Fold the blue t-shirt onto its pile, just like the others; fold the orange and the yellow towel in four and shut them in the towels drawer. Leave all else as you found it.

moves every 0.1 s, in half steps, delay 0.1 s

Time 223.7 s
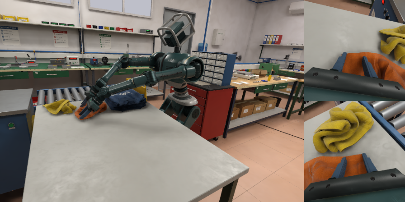C519 R375613535437576485477500597048e440539604 L392614487435569468456500590047e498551507

R502512498 L498510502
R502510498502500498495 L498510504502500498490
R502512496 L500508506
R502512496500500498495 L500510506500500498495
R502512494 L498510506
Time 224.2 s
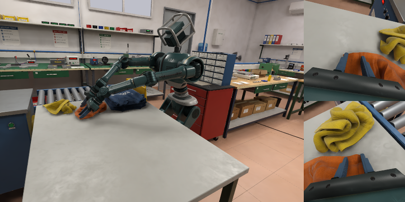C519 R376613535437576485477500597038e440540604 L392614487435569468456500590037e498551508

R502512496502500498494 L498510506500500498495
R502512494 L498510508
R502512496502500498495 L500510506502500498495
R502512496 L498510508
R502512496500500498495 L498510506500500498495
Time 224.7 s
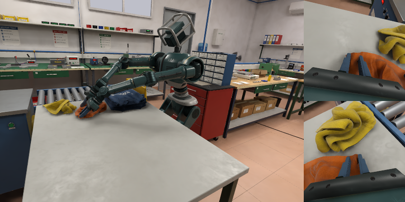C519 R376613533437576485477500597023e441540602 L391614488435569468456500590023e498552510

R502512494
R502510496502500498495 L500510506500500498494
R502510494 L498510508
R502512494500500498493 L500510506502500498494
R502512494500500498493 L500510506502500498494
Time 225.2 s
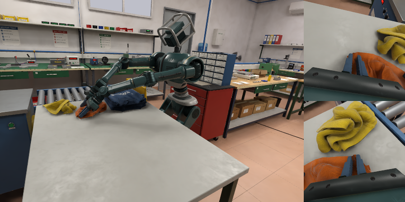C519 R376613532437576485477499597013e441540601 L391614489435569467455500590013e497553513

L500510504
R502510496
hold
R502512498500500498490
hold
